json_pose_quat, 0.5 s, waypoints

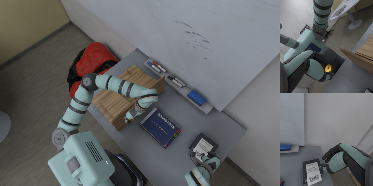R 548 -301 1035, 32 39 -87, 77 -64 0, 13, tips 12 26 104, 18 52 105, 3 52 105. L 423 73 1017, -5 1 -100, 98 -17 -5, 18, tips 12 -25 104, 20 -56 105, 5 -55 105. Base. Camera 307 -203 1872, 26 37 -89, 72 -69 -8
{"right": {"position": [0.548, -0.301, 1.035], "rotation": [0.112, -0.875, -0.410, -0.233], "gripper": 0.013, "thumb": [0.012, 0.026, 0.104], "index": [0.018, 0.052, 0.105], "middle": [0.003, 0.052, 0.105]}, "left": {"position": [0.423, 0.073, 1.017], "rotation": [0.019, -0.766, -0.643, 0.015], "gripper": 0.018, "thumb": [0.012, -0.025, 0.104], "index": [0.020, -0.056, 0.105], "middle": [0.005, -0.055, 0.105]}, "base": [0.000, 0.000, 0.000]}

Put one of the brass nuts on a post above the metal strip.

{"right": {"rotation": [0.111, -0.875, -0.410, -0.233], "thumb": [0.013, 0.027, 0.104], "index": [0.018, 0.053, 0.105]}, "left": {"position": [0.490, 0.073, 0.885], "gripper": 0.003, "thumb": [0.013, -0.037, 0.100], "index": [0.019, -0.049, 0.103], "middle": [0.005, -0.049, 0.103]}}
